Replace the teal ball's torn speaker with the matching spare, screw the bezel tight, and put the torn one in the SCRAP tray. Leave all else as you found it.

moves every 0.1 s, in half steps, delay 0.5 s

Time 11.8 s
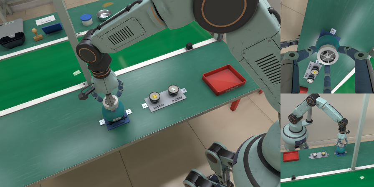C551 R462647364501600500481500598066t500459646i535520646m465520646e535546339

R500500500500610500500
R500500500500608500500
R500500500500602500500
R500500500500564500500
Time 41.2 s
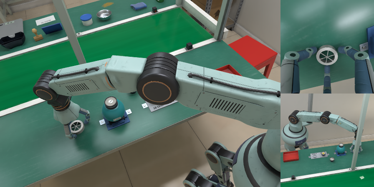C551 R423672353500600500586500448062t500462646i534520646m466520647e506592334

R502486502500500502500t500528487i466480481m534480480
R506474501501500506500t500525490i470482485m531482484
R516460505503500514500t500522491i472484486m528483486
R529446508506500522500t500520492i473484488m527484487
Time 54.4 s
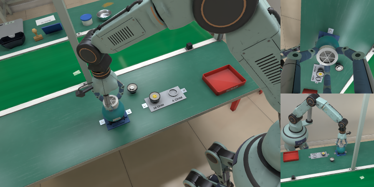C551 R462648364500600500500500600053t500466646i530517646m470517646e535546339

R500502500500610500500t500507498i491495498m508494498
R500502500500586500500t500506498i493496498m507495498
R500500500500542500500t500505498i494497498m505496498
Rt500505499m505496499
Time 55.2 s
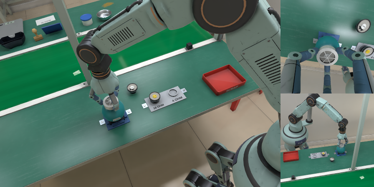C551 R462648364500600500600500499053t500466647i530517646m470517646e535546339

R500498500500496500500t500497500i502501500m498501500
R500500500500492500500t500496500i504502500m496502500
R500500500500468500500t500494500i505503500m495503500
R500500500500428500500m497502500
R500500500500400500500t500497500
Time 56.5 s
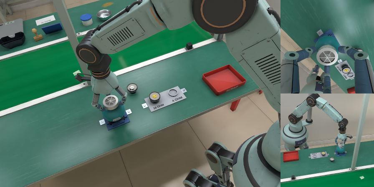C551 R462648364500600500559500581066t500459646i536521647m465520646e535546339

R500500500500390500500
R500500502502416500500
R500500500502460500500
hold
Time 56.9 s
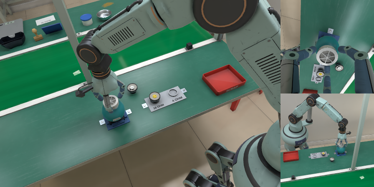C551 R462648364500600500479500598066t500459646i536521647m465520646e535546339

hold
hold
Rt500511500i490494500m509495500
Rt500507499i490495498m509495499
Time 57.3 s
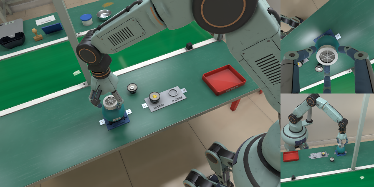C551 R462648364500600500422500563066t500459646i536521647m465520646e535546339

Rt500503500i497498500m503498500
Rt500505499i494497498m505497499
Rt500518495i479488492m520488493
Rt500529488i466480481m533481482
R500500500498524500500t500532486i462478478m537479478
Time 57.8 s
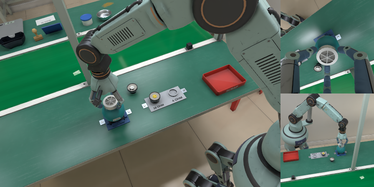C551 R462648364500600500421500561057t500464647i532518647m468518646e535546339

R500500500498564500500t500531486i463479478
R500500500500592500500
R500500500500602500500
R500500500500604500500
R500500502500604500500
R500502500500604500500
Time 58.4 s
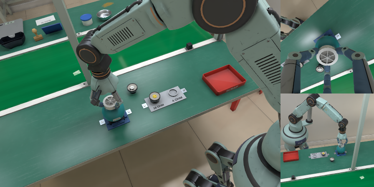C551 R462648364500600500430500572051t500467646i529517646m471517646e535546339

R500502500500602500500
R500502500498578500500
R500502502498540500500
Rm534477479
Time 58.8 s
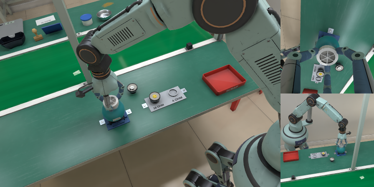C551 R462648364500600500500500600051t500467646i529517646m471517646e535546339

hold
hold
R500502500500528500500i461482478
R500502500500550500500
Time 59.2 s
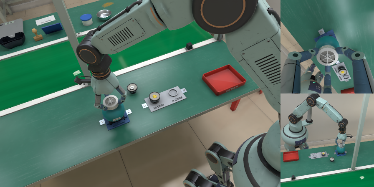C551 R462648364500600500559500581051t500467646i530516646m472518646e535546339

R500502500500538500500
Rm533475479
R500502502500504500500
Ri460485478m531472479
R500502500500504500500
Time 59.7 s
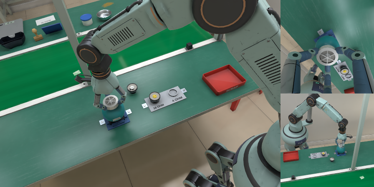C551 R462648364500600500566500575051t500467646i530515646m472518645e535546339

R500502500500514500500i459486478
R500500502500522500500
R500500502500518500500i459487478m530471478
hold
R500502500
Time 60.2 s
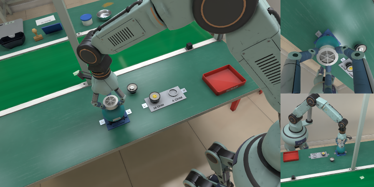C551 R462648364500600500577500564051t500467646i531514646m473520645e535546339

Ri458489478m530470478
Rt500523491i467487485m527478485
R500500502t500508498i488497497m509491497
Rt500499500i501500500m500501500
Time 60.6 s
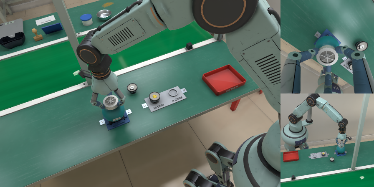C551 R462648364500600500583500556051t500467646i531513646m473520645e535546339

R500500500t500497500i502502500m497501500
R500498500t500496500i503503500m495502500
R500486500t500489500i509509500m489503500
R500474502i507509500m489503500
R507462513500502504500t500493500m492501500
R515456531503504508500t500498500i501503500
R527470552505506512500
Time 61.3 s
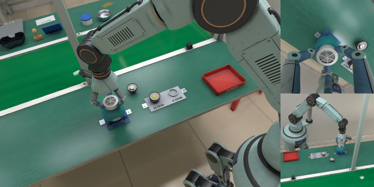C551 R462648364500600500583500555055t500464646i533513646m471521646e535546339

R536496569507508515500m500500501
R541524579510510517500
R541548579512512517500
R539560575511512515500
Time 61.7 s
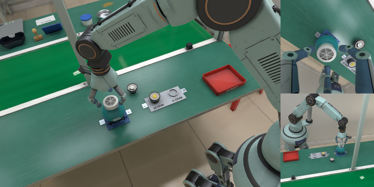C551 R462644364499600500584500554074t500455646i539521646m462524646e538544339

R536562569511510515500
R531554560511510515500
R526542546511508513500
R517532529509506509500
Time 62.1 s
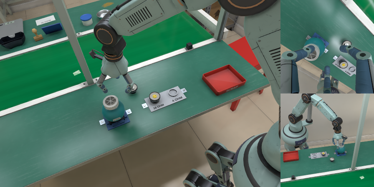C551 R470642378488599506587507549076t500454646i540523646m460523646e546539342

R507526513504502506500
hold
R500504500
hold
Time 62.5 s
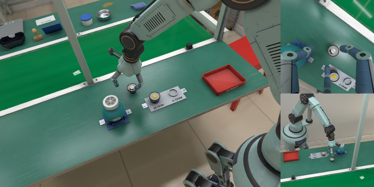C551 R477654394478596515589514543076t500454646i540523646m460523647e548540347

hold
R500522500t500512501i490494501m510494500
R502544500
R502546500t500512500i490494500m511494500
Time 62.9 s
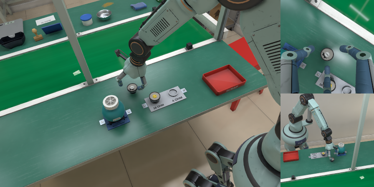C551 R480660398473594519589517542076t500454646i540523646m460523647e547541349

R500536498t500513500i489494500m511494500
R500524498t500513500i489494500m500500499
R500514500t500503499i497499499m502499499
Rt500506497i491495496m510494496
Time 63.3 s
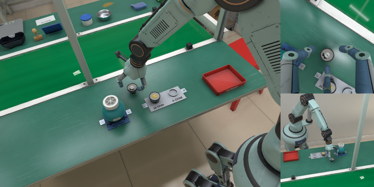C551 R480663398473594519589516542066t500459647i536521647m464521647e546542350

Rt500511494i484490491m520488492
R500490500t500517492i478488488m525485488
R502478500500502500500i479490490m523487489
R508462503t500515493i480491491
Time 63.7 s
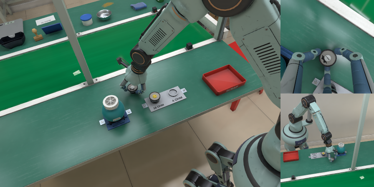C551 R480670398474594519589516542042t500474648i525514647m472516647e543546352

R517448507500502500500i481491491m523487489
R537438513500504500500
R560438519500506500500t500514494
R580450523500506500500
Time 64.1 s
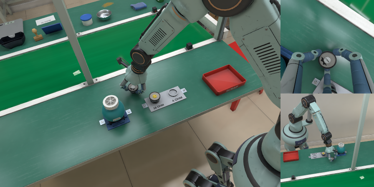C551 R480669398474594520589516542037t500475645i522512645m475514646e543546352

R590464524500506498500
R596474522500506498500
R600480519500506498500
R602486515500506498500
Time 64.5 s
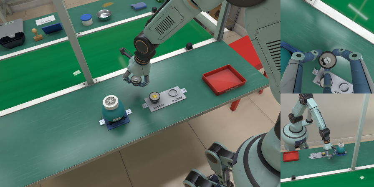C551 R486657400474594520590517539036t500476645i522512645m475515646e550540349

R602492513500506498500
R604496513500506498500
R603496511500506498500
R605498507500506498500i481492491m523486488
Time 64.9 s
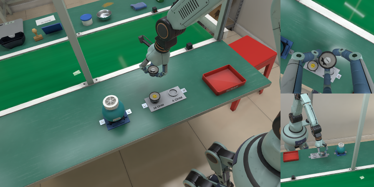C551 R506650404475594521592517535036t500476645i522512645m475515646e562531345

R605502505500506498500
R605504505500506498500
R603506505500506498500
R602508501500506498500
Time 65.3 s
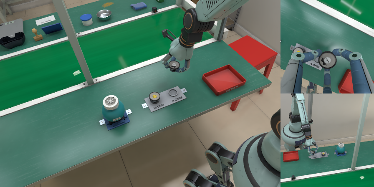C551 R528648406475594522593517531036t500476645i522512645m475515646e571527341

R604512497500506498500
R598518496500506498500
R590524494500506498500
R574528494
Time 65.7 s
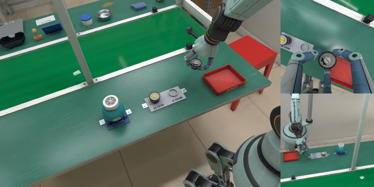C551 R548648407476594523595517528036t500476645i522512645m474514646e577524337

R556532493500502496500
R532530495
R514524497498502498500
R504514498
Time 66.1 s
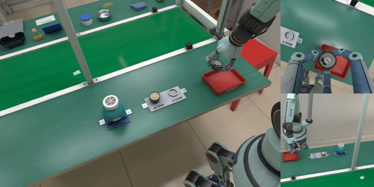C551 R572651406477594525596518523036t500476645i522512645m474514646e581524337

hold
R500500500
hold
hold
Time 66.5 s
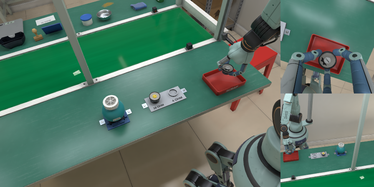C551 R582657405478594525596516522036t500476645i522512645m474514646e583525343

hold
R490514501i481492492m524486487
R484528503
R488536503
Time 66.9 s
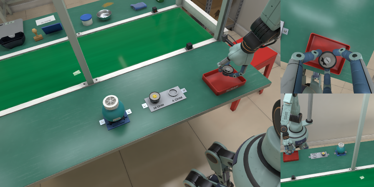C551 R583658405479595524596516521036t500476645i522512645m474514646e583526345

R494536501
R498532498
R500524500
R500516500
R500510500
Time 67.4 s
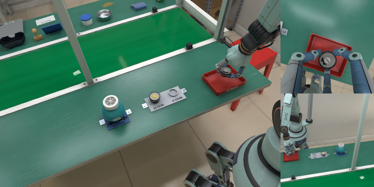C551 R581661406479595524596516521036t500476645i522512645m475514646e583527348

hold
hold
R500500500
hold
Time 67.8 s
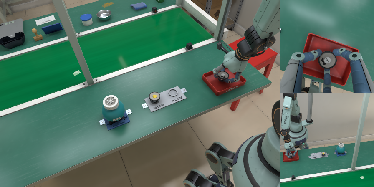C551 R580668406478594525596516521036t500476645i522512645m475514646e582531355

Rt500510496i485494494m519489491
Rt500503499i495498499m507496498
R500498500t500499500i501500500m499500500
Rt500497500i502502500m497502500
R500496500t500496500i504503500m496502500
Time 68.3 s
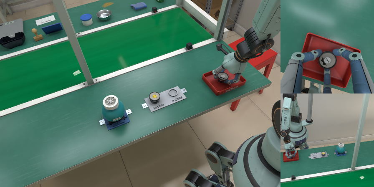C551 R580669406478594525596517521036t500476645i522512645m475514646e582531357

R500486500t500485500i512508500m489507500
R500470500t500486501i511507501m489507500
R500448500m493505500
R504430498
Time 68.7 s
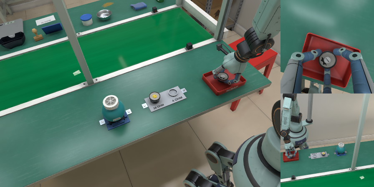C551 R580669406478594525596517521040t500474645i524513645m473515646e582531357

R507416493502500500500m501499500
R513410489
R517416483
R517428483i501500500
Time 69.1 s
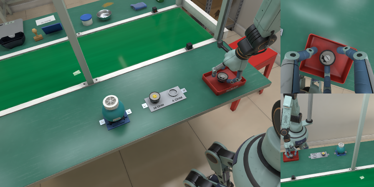C551 R580664406478594525596517521065t500460646i534519646m463521646e582529353

R513448487
R509466491
R506484496
hold
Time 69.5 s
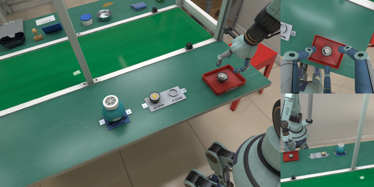C551 R582646404479594526596516521068t500458646i535521646m463521646e582523334

hold
hold
hold
hold
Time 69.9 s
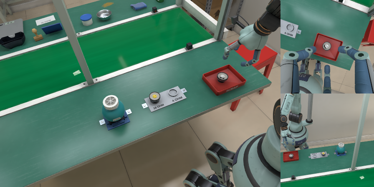C551 R585636401479594525596516521068t500458646i536521646m463521646e581521321

hold
hold
hold
hold
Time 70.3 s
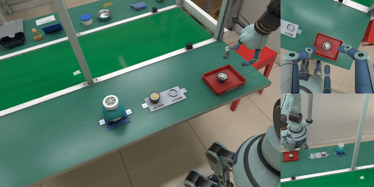C551 R585636400479594525596516521068t500458646i536521646m463521646e581521321

hold
hold
hold
hold
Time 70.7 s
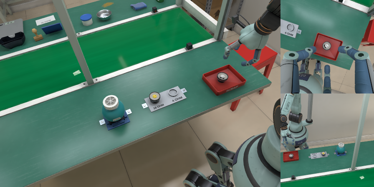C551 R585636400479594525596516521068t500458646i536521646m463521646e581521321

done
